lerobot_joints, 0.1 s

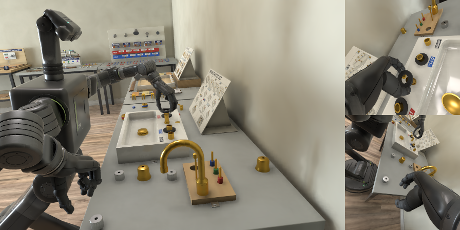R joints 103 125 -77 124 131 -92 -62, 176 -422 178, 1 1 -100, 39 92 1, 42, tips 15 18 124, 24 76 125, 6 76 125, -10 40 66, -22 39 60. L joints 86 77 -69 124 88 -65 12, 417 255 151, 0 0 -100, -80 61 0, 51, tips 15 -12 124, 23 -77 125, 6 -79 125, -10 -42 56, -22 -42 51. Torso joints 239. Base. Camera 360 -895 519, 7 94 -33, 99 -10 -6
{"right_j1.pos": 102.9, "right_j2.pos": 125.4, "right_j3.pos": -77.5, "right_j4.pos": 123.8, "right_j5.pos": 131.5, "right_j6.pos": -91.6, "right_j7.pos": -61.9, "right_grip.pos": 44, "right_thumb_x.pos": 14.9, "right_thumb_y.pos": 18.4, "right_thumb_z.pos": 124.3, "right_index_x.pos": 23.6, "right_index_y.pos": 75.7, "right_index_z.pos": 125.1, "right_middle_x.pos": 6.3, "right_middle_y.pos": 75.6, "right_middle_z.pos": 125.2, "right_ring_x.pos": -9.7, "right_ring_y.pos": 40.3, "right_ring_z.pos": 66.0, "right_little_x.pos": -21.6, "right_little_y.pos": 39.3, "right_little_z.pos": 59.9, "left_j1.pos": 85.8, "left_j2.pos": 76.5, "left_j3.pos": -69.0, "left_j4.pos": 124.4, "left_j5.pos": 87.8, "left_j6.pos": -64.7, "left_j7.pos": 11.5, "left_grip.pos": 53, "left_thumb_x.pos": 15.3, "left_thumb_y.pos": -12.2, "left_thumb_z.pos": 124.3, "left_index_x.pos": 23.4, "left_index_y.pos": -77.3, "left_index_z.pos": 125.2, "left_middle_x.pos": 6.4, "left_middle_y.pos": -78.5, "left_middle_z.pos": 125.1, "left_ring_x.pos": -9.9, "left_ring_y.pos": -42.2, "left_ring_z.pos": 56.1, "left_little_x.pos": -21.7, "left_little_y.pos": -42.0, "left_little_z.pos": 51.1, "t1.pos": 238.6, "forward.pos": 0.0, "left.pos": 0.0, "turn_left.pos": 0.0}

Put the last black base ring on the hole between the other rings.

{"right_j1.pos": 102.9, "right_j2.pos": 125.4, "right_j3.pos": -77.5, "right_j4.pos": 123.8, "right_j5.pos": 131.5, "right_j6.pos": -91.6, "right_j7.pos": -61.9, "right_grip.pos": 44, "right_thumb_x.pos": 15.0, "right_thumb_y.pos": 18.5, "right_thumb_z.pos": 124.3, "right_index_x.pos": 23.5, "right_index_y.pos": 74.9, "right_index_z.pos": 125.2, "right_middle_x.pos": 6.3, "right_middle_y.pos": 75.6, "right_middle_z.pos": 125.2, "right_ring_x.pos": -9.7, "right_ring_y.pos": 40.4, "right_ring_z.pos": 66.0, "right_little_x.pos": -21.3, "right_little_y.pos": 39.4, "right_little_z.pos": 59.6, "left_j1.pos": 85.3, "left_j2.pos": 76.5, "left_j3.pos": -69.2, "left_j4.pos": 124.6, "left_j5.pos": 87.2, "left_j6.pos": -64.0, "left_j7.pos": 11.8, "left_grip.pos": 37, "left_thumb_x.pos": 15.1, "left_thumb_y.pos": -22.0, "left_thumb_z.pos": 123.6, "left_index_x.pos": 22.8, "left_index_y.pos": -72.6, "left_index_z.pos": 124.6, "left_middle_x.pos": 6.4, "left_middle_y.pos": -73.8, "left_middle_z.pos": 124.3, "left_ring_x.pos": -10.0, "left_ring_y.pos": -42.1, "left_ring_z.pos": 56.2, "left_little_x.pos": -21.2, "left_little_y.pos": -41.6, "left_little_z.pos": 51.3, "t1.pos": 238.6, "forward.pos": 0.0, "left.pos": 0.0, "turn_left.pos": 0.0}
